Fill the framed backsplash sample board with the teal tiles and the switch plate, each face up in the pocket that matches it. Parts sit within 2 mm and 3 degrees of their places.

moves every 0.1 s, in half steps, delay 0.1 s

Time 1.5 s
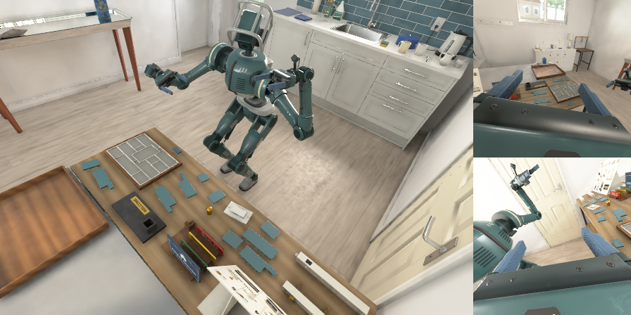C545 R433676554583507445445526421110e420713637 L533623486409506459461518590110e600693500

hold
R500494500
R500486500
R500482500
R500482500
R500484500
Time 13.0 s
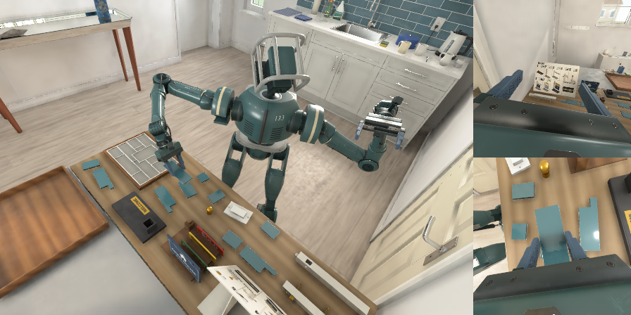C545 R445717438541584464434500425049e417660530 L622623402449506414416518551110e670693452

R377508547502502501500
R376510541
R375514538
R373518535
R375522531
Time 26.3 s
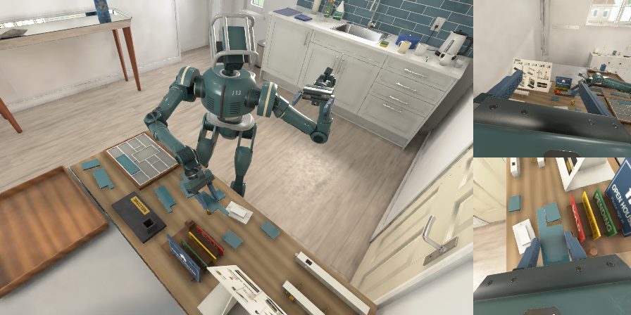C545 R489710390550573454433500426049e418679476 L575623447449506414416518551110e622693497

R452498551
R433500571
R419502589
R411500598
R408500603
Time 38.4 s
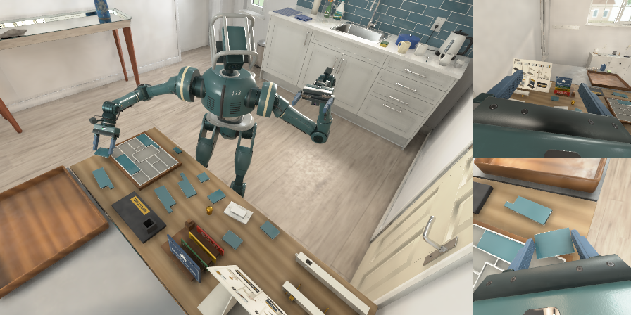C545 R351725468482575436404499526072e376701573 L575623447449506414416518551110e622693497

R531506531499558497500
R527506528500550500500
R520506521500538500500
R513506513500526500500
R506506506500512500500
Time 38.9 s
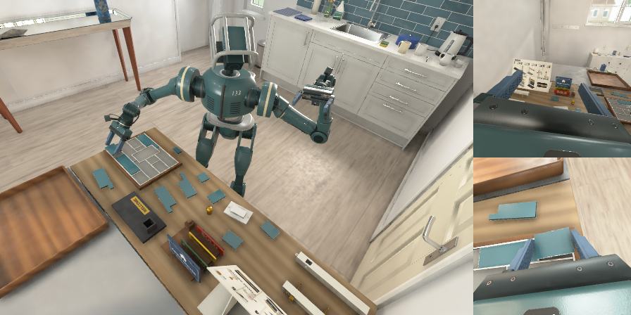C545 R358726475456574449424500565072e381708575 L575623447449506414416518551110e622693497

R502504504
R502504501501500498500
hold
hold
hold
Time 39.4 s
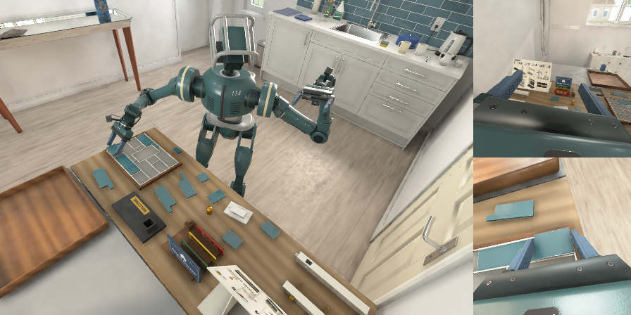C545 R359727476455575451426500568072e381709574 L575623447449506414416518551110e622693497

R500506500
R502510501
R502514501
R502512501499500502500
R500512500
R500510500
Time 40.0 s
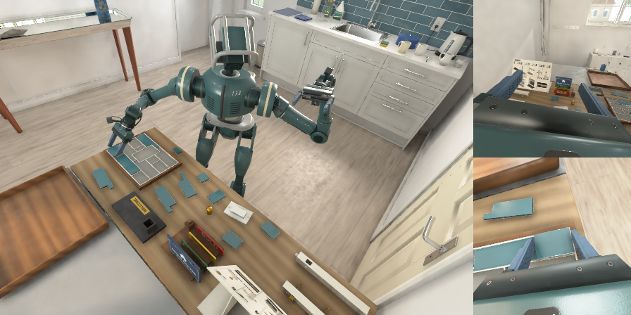C545 R359729476455575451426500568072e382710575 L575623447449506414416518551110e622693497

R500506500
R500504500
hold
hold
hold
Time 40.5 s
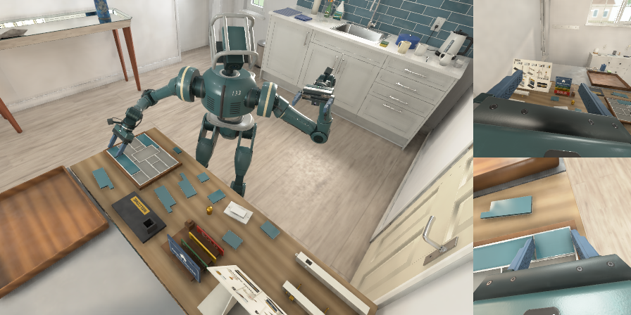C545 R359731476455574451426500567072e382710575 L575623447449506414416518551110e622693497

R500500500500500500510
R500500500500500500506
hold
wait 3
R503494499
R503488499
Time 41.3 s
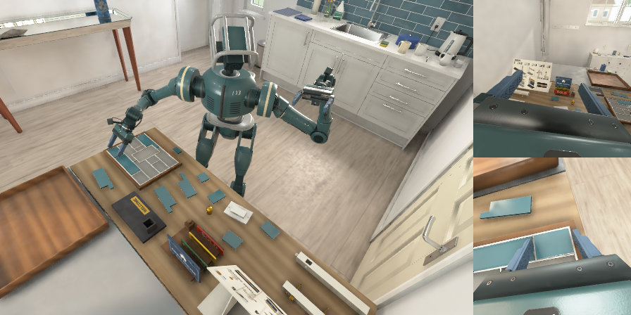C545 R359731476454574451426499568078e382710575 L575623447449506414416518551110e622693497

R501484494500496500500
R499486490500490500488
R499488478500478500500
R500490465500466500500
R501490453500454500500
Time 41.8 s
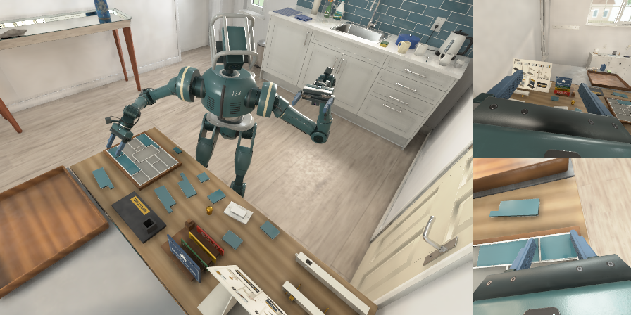C545 R359728472461574446419500559066e381708574 L575623447449506414416518551110e622693497

R501492444500446500500
R502496440500442500500
R503498438500440500500
R503502438500438500500
R503504441497440501500
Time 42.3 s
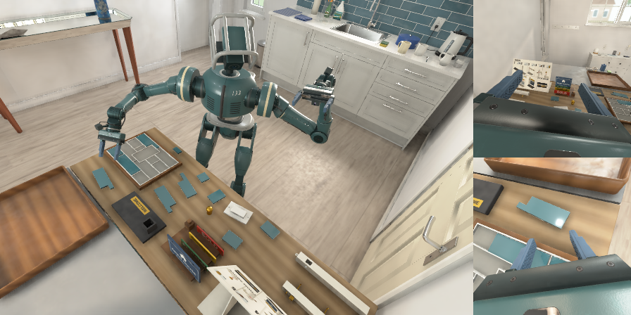C545 R359727458491575434401500513066e373698569 L575623447449506414416518551110e622693497

R501506444497444501500
R499506448500446500500
R499508448500446500500
R501512444498444499500
R504514448500448500500
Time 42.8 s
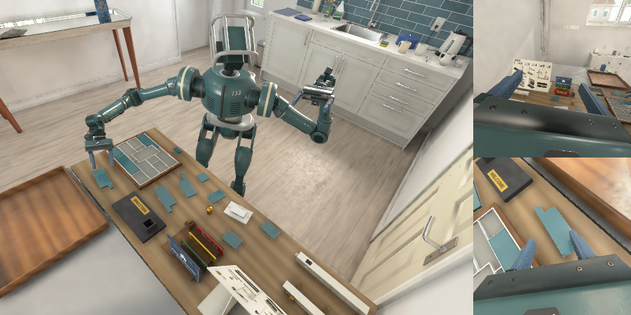C545 R359728444524574438407500464066e370696551 L575623447449506414416518551110e622693497

R504512455499454502500
R503510469499466502500
R501510479499480502500
R499508490500492500500
R499506497500496500500
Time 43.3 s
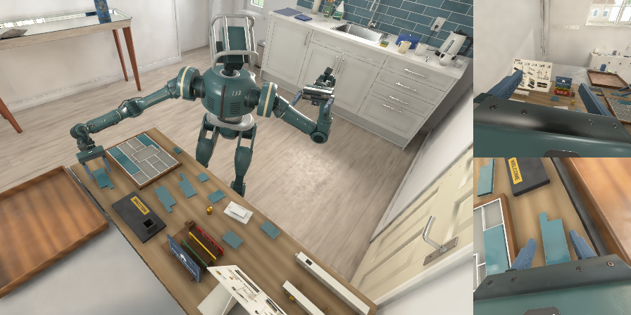C545 R360731435543574448423500436066e374699528 L575623447449506414416518551110e622693497

hold
hold
R500502500
R497508501500502500500
R497512501
R499514502500502500500
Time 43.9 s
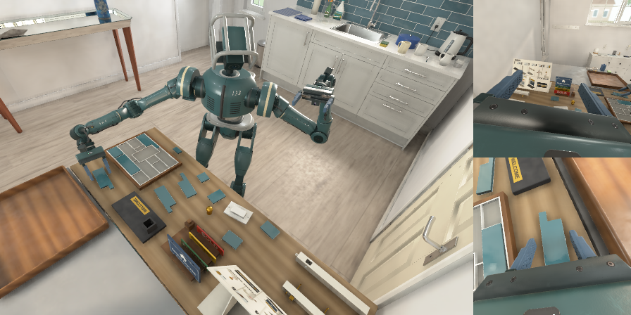C545 R360733435543574448423500436066e374699527 L575623447449506414416518551110e622693497

R500514500
R500510500
R500506500
R500504500
hold
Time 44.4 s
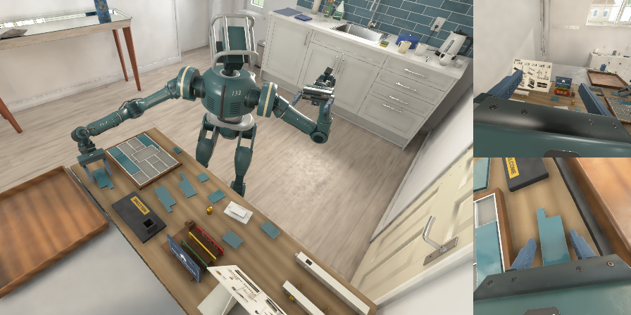C545 R359736435543574448423500436066e375700527 L575623447449506414416518551110e622693497

R500500500500500500474
hold
hold
hold
hold
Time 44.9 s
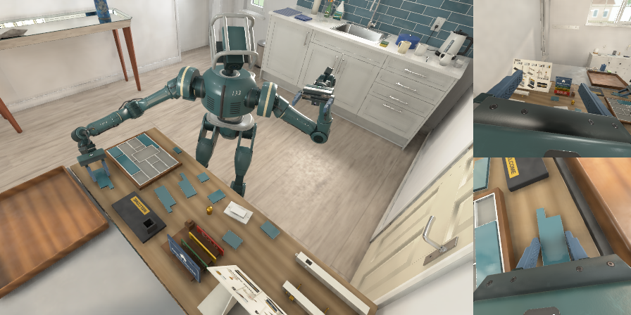C545 R360736435543574448423500436050e375700527 L575623447449506414416518551110e622693497

hold
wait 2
R500474500
R500450500
R500436500
R500442500
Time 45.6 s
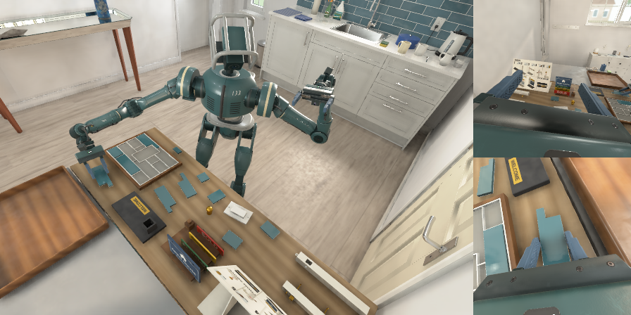C545 R359729435543574448423500437049e374699527 L575623447449506414416518551110e622693497

R500452500
R500460500
R500472500
R500482500
hold
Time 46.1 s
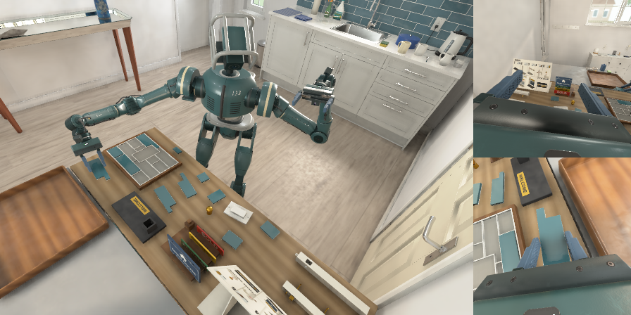C545 R359719435543574448423500437049e372694527 L575623447449506414416518551110e622693497

hold
hold
B500501500
B501503499
B501506498
B502510497
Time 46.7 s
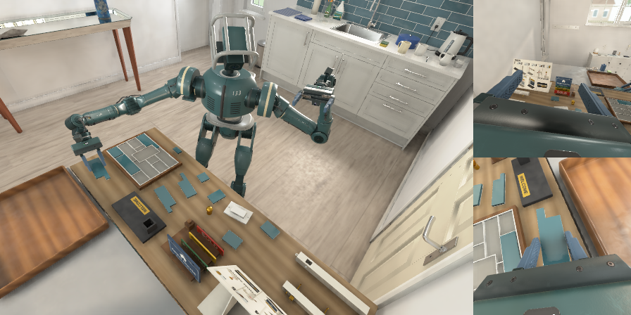C545 R360718435543574448423500437049e373694527 L575623447449506414416518552110e622693497

B502513496
B503516494
B503519493
B504522492
B505525492
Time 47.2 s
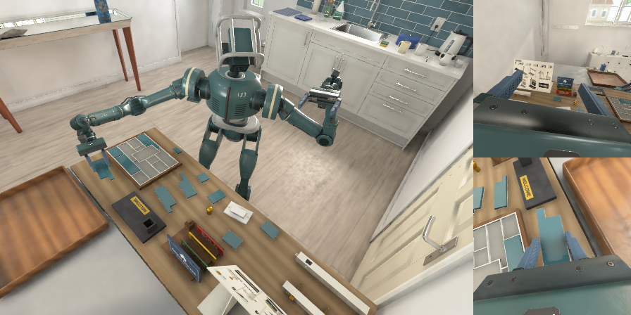C545 R365718434542574447421500438049e379694526 L581623442447506415417518553110e628693492

B505528491
B505530490
B506532489
B506534488
B507536488
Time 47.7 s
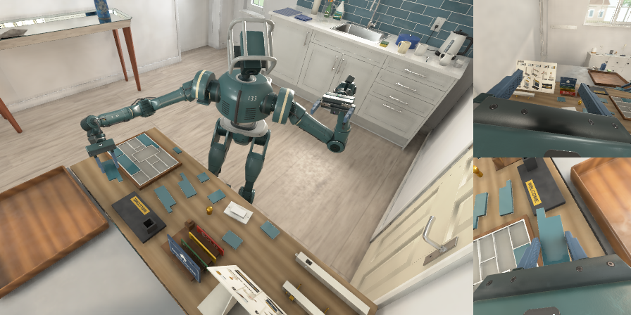C545 R376718433540574446419500441049e392694524 L591623433444506417419518556110e640693482

B507537487
B507539487
B507540486
B507540487
B508541486
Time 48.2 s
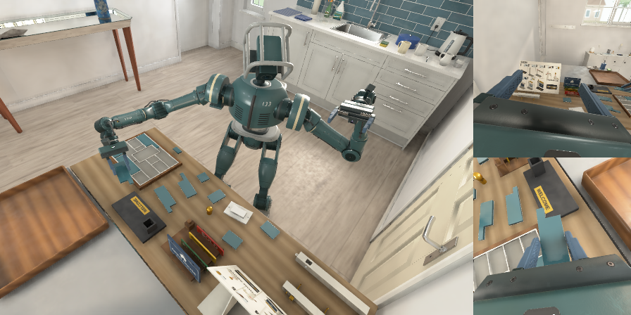C545 R389718431537574444417500445049e410694522 L604623421440506420422518560110e655693467

B508541486
B508540486
B507540486
B507539486
B507538487
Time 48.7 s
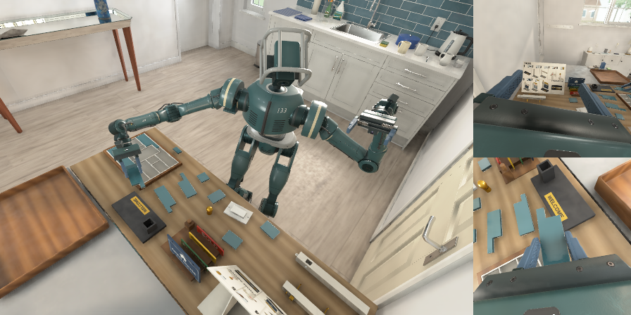C545 R403718428534574442414500449049e428694517 L617623407436506423425518564110e670693451

B507538488
B507536488
B506534488
B506532489
B505530490
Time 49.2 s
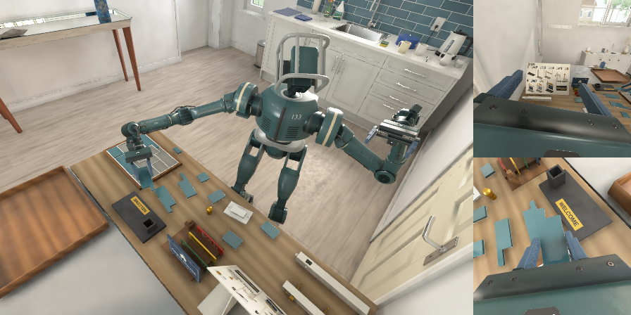C545 R415718425532574440412500453049e445694513 L628623394433506426428518567110e683693435

B505527491
B505524491
B504522492
B503519494
B503516495
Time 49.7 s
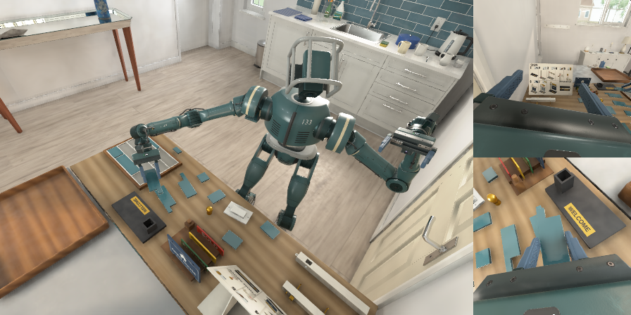C545 R423719422530574440410500456049e456694509 L636623385430506428430518569110e692693423

B502512496
B502509497
B501506498
hold
hold
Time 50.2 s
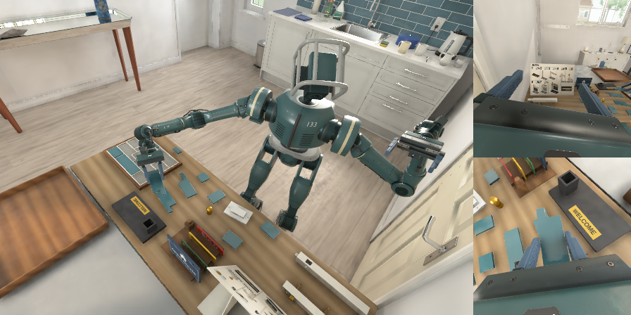C545 R427718421529574439410500457049e461694507 L639623381430506429431518570110e696693418

hold
R497500501500502500500
R494500499500506500500
R482500498500518500500
R472500497500530500500
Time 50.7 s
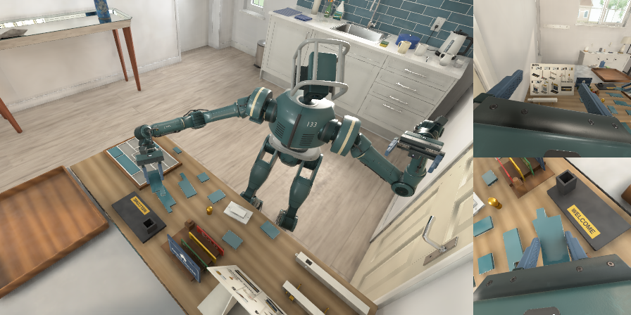C545 R426719421527574438408500460049e462694508 L639623381430506429431518570110e696693418

R460502496500542500500
R452502498498552499500
R448502501498558499500
R450504502500560500500
R455504505500560500500
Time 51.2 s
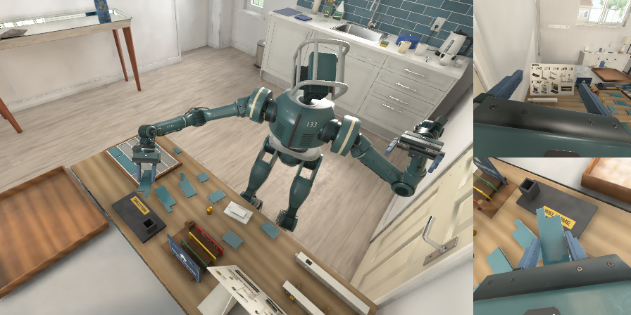C545 R414719421499574433400501502049e462695514 L639623381430506429431518570110e696693418

R457504509499562502500
R459504513499562502500
R466506514498562499500
R469506516499562497500e504512493
R472508518498562499500
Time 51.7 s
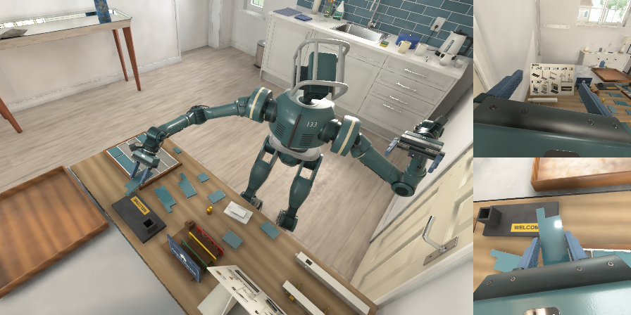C545 R404721423463574443416500554049e462694518 L639623381430506429431518570110e696693418

R475508522500562500500
R480508525500560500500
R483506527498562499500
R488508530498562499500
R493508534501562498500e502504466
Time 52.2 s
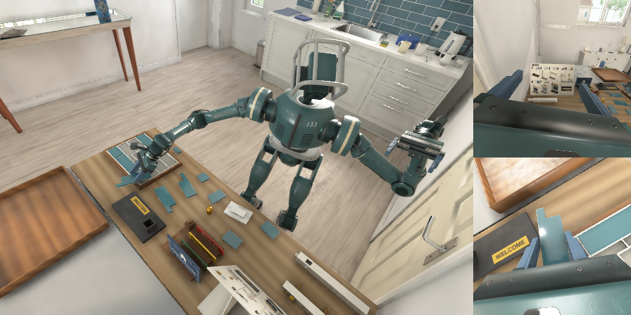C545 R398723430439574471458501591049e463698513 L639623381430506429431518570110e696693418

R497508536501562498500e496486469
R500506538500562500500e491474473
R503506542500560500500e491470476
R506506544500560500500e491470476
R512508545500562500500e492468474
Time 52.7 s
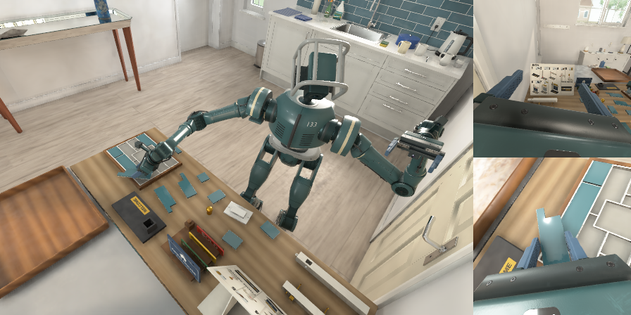C545 R398725440433574508512500599049e462695506 L639623381430506429431518570110e696693418

R516506547500560500500e494472475
R518504547498558499500e495470478
R519504542499552497500e495470481
R517504537501542498500e497478489
R514502527500528500500e497488493
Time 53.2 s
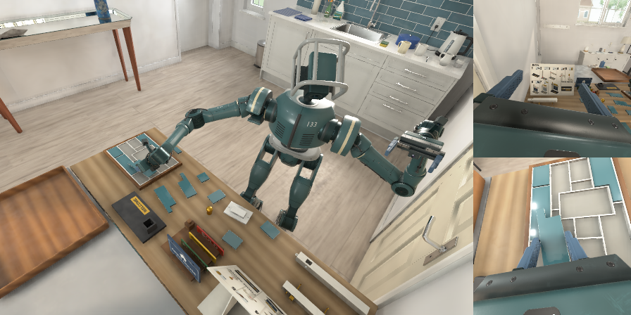C545 R402726451446574540559500581049e460687500 L639623381430506429431518570110e696693418

R509502515500516500500e498490499
Re498490499
R500500500500502500500
hold
R500500500
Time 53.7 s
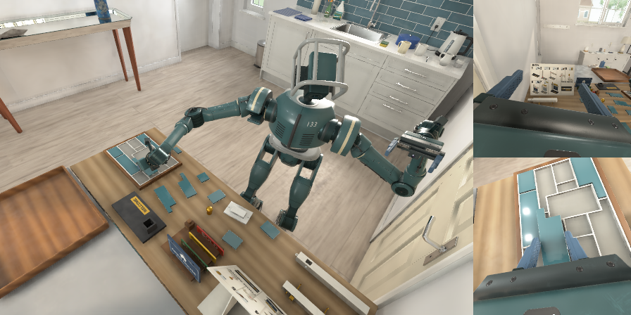C545 R404727454450574545567500574049e460684499 L639623381430506429431518570110e696693418

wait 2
R503502502
R505504503503500499500e497490501
R504506505e496486502
R503506502
R502510501
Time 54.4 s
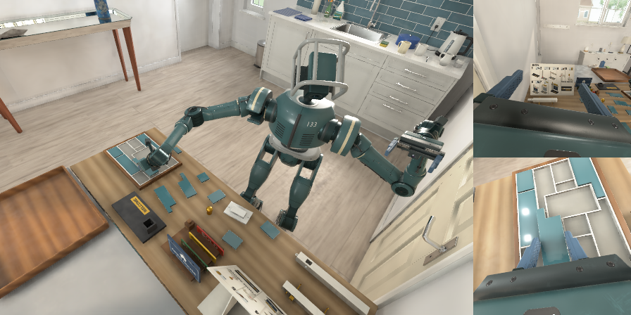C545 R404728455450573546567499574049e459683499 L639623381430506429431518570110e696693418

R500510500
R500510500
R503508499
R503508499
R500508500
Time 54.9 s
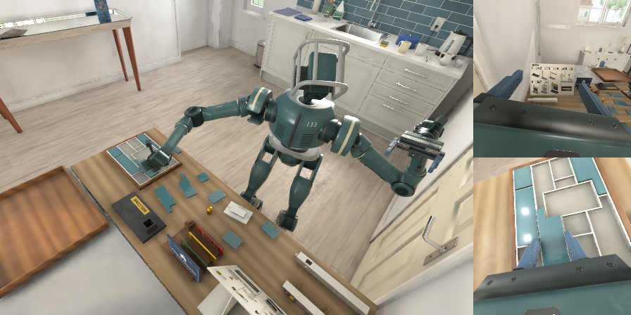C545 R405730455450573546567499574049e460684499 L639623381430506429431518570110e696693418

R500506500
R500502500
hold
hold
R500502500500500500510
hold
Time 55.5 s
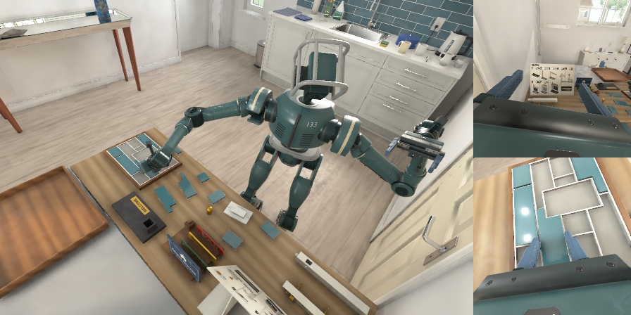C545 R405732455450573546567499574049e460684499 L639623381430506429431518570110e696693418

hold
hold
hold
hold
R500492500
R500486500
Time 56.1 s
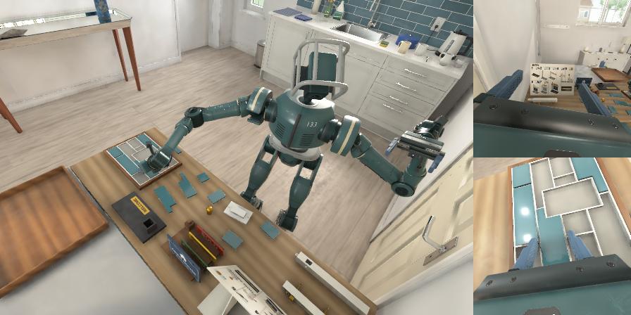C545 R405732455450573546567499574059e460684499 L639623381430506429431518570110e696693418

R503484499500496500500
R507486497500490500507
R514486492500476500500
R521486489500462500500
R530488486501448498500
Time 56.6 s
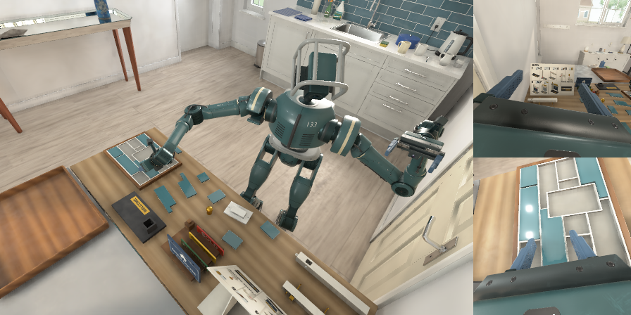C545 R407728454445573540558499582066e459683502 L639623381430506429431518570110e696693418

R534490483499442497500
R536492480498438499500
R538494481498438499500
R539496479501438498500
R538498481501438498500
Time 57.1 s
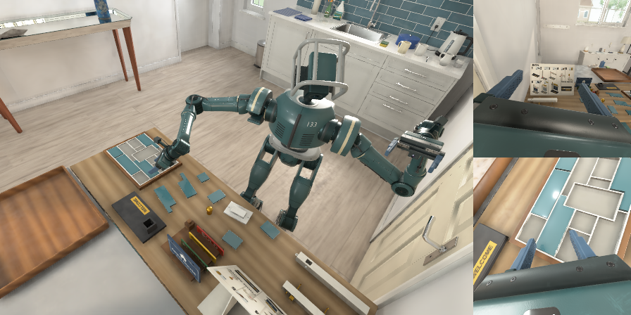C545 R416725449433574506508499600066e458679519 L639623381430506429431518570110e696693418

R539500479499436497500
R538500481499438497500
R540500480500438500500
R540500480500436500500
R539500482501438498500
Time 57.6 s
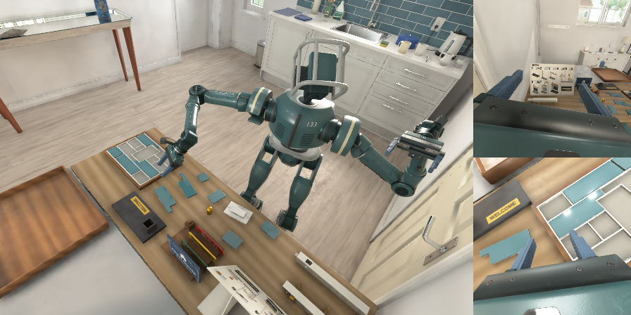C545 R426725444441575469452499588066e460673534 L639623381430506429431518570110e696693418

R539500482501438498500
R542500481501438498500
R542500481501436498500
R542500481501436498500
R541500483500436500500
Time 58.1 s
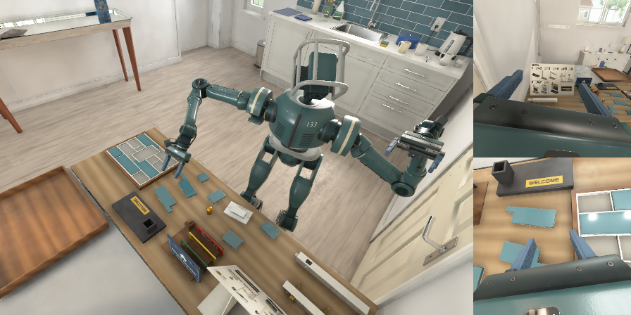C545 R437725439468576443412499548066e463669543 L639623381430506429431518570110e696693418

R541504483500436500500
R540506485502436501500
R543510484503436499500
R544512485503436499500
R544514485502436501500
